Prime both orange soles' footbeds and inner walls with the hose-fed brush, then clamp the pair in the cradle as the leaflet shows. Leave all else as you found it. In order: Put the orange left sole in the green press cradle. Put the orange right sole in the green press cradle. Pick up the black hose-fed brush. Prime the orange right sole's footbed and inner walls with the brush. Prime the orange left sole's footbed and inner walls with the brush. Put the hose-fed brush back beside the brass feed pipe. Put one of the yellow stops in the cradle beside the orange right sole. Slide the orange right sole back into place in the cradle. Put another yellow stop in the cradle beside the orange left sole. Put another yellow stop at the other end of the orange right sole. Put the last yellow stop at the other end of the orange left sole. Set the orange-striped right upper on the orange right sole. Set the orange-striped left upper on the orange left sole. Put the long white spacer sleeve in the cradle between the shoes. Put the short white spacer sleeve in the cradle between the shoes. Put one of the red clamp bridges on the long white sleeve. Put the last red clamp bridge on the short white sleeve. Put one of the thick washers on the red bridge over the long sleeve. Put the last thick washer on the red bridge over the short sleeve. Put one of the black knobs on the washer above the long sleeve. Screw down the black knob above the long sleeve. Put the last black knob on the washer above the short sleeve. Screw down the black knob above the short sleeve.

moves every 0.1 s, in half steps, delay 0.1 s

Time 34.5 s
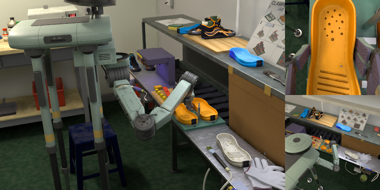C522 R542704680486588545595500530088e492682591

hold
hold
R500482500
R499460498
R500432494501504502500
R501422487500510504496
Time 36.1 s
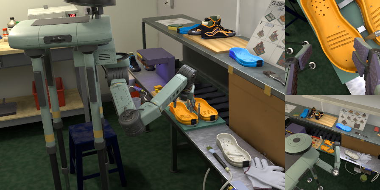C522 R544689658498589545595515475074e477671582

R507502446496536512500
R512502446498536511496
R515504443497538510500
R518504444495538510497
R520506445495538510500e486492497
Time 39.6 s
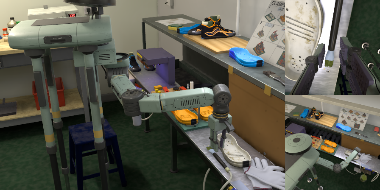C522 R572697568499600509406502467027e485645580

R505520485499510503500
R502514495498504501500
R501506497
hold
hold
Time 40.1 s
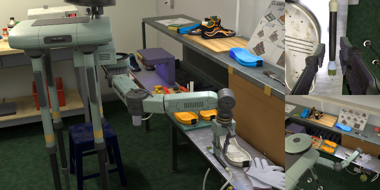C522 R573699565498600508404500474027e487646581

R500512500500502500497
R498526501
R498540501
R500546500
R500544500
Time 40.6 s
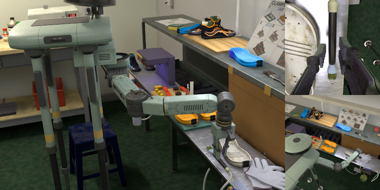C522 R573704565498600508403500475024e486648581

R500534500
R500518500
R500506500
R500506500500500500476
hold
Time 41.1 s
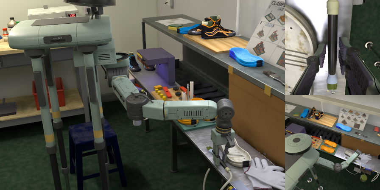C522 R573711565498600507403500475024e486652581

hold
hold
hold
hold
hold
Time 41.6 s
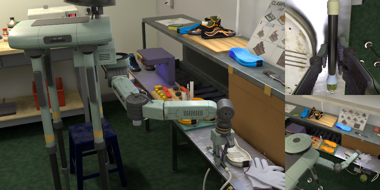C522 R572711565497600507403499475016e486652581

hold
hold
hold
R497490499499498498500
R490474495497494497500
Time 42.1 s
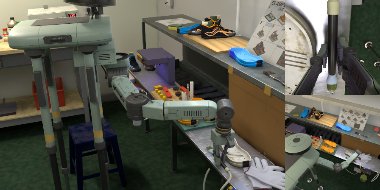C522 R572711565497600507403499475015e486651581

R481464490489488493500
R477466489481480490500
R476468488477474489500
R476468488475472490500
R479468489476472488500e445490491
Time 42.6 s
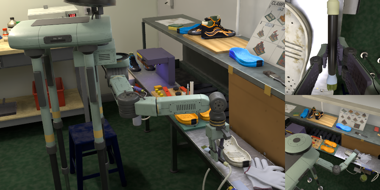C522 R567703562505600493409502460015e474646578

R484468491478470487500
R492470495482468485500
R497472497484468487500
R503472501486466486500
R508472505488464485500
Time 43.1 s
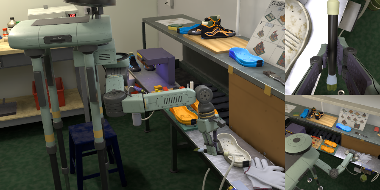C522 R565695561521596479424502436015e461645577

R513474506491464486500
R514474508493464486500
R514474508493464486500
R514474508493464486500
R515474507493462486500
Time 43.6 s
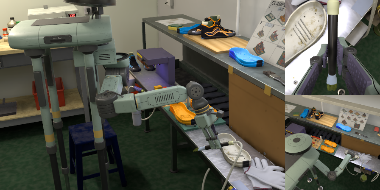C522 R568688563539590481449504414015e454647577

R514476508493464486500
R514474508493464486500
R514474510493464486500
R511476513494464485500
R509478518496464482500
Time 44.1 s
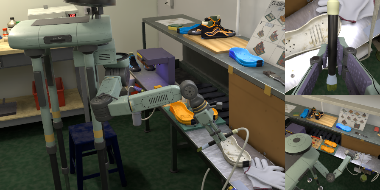C522 R572681565555583491480502402015e449651577

R508478522499464481500
R506480528504466482500
R503482531506466481500
R501484536507468480500
R500486539509466479500
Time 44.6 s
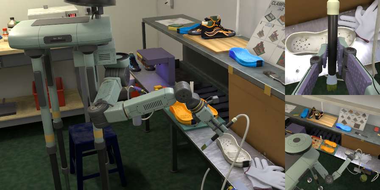C522 R573676572568572511512504401015e446661579

R500488540509466479500
R500486539509466479500
R498486539510466481500
R498486539510468481500
R500488539509468479500
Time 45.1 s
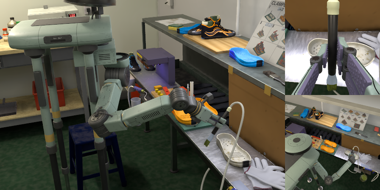C522 R572672582572558538542507410015e448672581

R500486539509466479500
R498486539511466479500
R496486540510468481500
R493486545510466481500
R489486555511466483500
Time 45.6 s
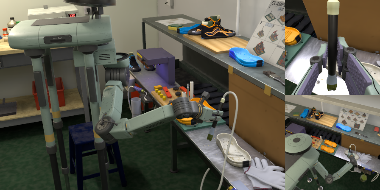C522 R572669591567542561565505424015e453680584

R482490565513466484500
R474490578513464484500
R465490590512464487500
R458492599514464491500
R454494605514464493500
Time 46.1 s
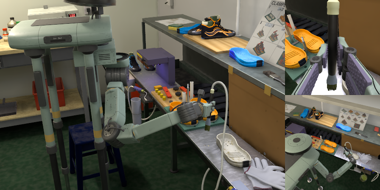C522 R565666612547524585587501451015e459690588

R453496607515464494500
R451496608515464494500
R454496600514466493500e513534523
R458500593512470493500
R469524571507478497500
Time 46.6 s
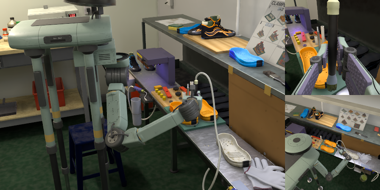C522 R554665637523512597597500477015e462699594

R481548546504488499500
R490554525
R496544512
R498524505
hold
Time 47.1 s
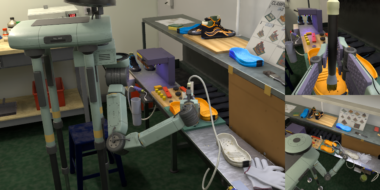C522 R549675648513507599599499487015e460709602

hold
R502500499
hold
R500504500502500499500
R500508500
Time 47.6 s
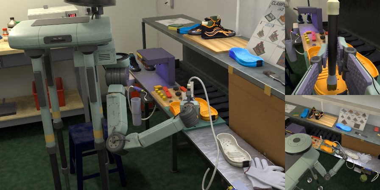C522 R549675648513508599599499487015e460709602

R500512500504500500500
R500512500504498500500
R501508502
R501504502502500499500
hold
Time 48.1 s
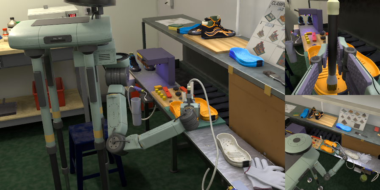C522 R549678648512505599599499488015e460710603

hold
R501502502
R498502507500498500500
R492500514500494500500
R483500530502492499500
R473500548
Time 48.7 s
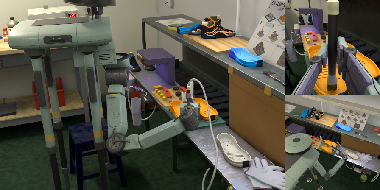C522 R548678650510505599599499490015e460711604

R470502567501498502500
R471502581e477528534
R474500589
R473500593
R473500593
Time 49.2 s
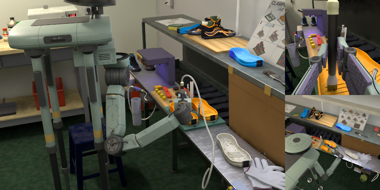C522 R542678666509505599600499491015e456717611

R474500591
R478500583
R481500574
R489500562
R502500551
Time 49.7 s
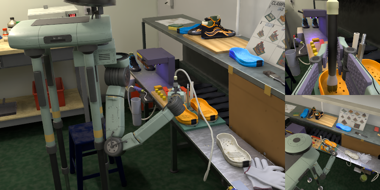C522 R535678691509504600600499491015e454724621

R510498539
R515496529
R514496520
R513498517
R510500503
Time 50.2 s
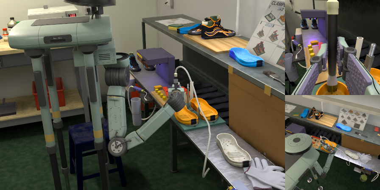C522 R538677699509505600600499491015e459724622

R506504481
R507504461
R510502452
R516502441
R521502426
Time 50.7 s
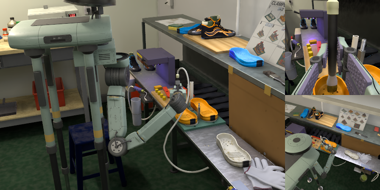C522 R540678693509504600600500491015e459723620

R526502415
R527502413
R532502413
R536502414
R538500419
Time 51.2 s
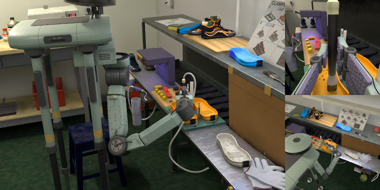C522 R547678670509503600600500491015e462716610

R538500419
R532500426
R522500440
R512502453
R504502464
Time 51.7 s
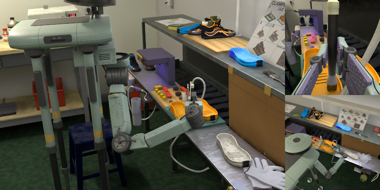C522 R555678651509504600600499491015e467709603

R494500472
R485496471
R481494473
R482496481
R488500490498498501500
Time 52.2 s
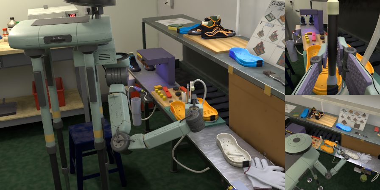C522 R553677645509504600600499491015e466708602

R492500496496494506500
R493500505495488508500
R488500513496480508500
R478500526498476507500
R465500543500476506500
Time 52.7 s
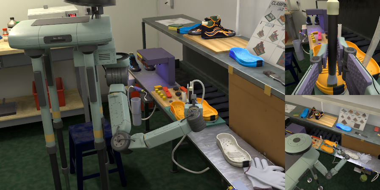C522 R550677645501505600600503499015e467706600

R464500552501476504500
R470500550501476502500e514502503
R475500548500482500500e510502503
R478500549500494500500
R480498555501502502500
